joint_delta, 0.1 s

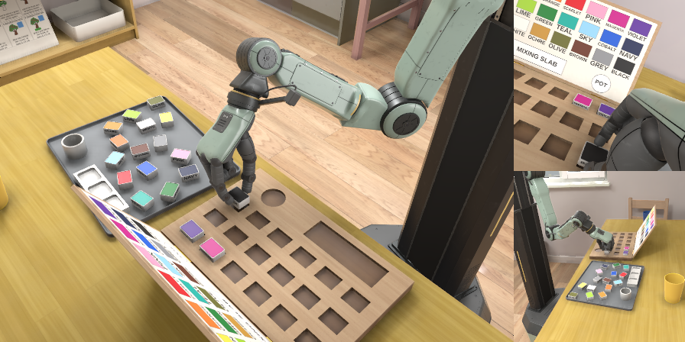R joints 20 10 114 30 -95 -15, 571 -41 922, -5 27 -96, 98 19 0, 13, tips 20 34 149, 20 78 151, 8 54 78, -13 51 69. Torso joints 663. Base. Camera 865 564 1607, -36 -64 -68, -87 49 0

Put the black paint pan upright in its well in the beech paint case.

R500500499499502500487t501507499i501493499m500499500r500500500
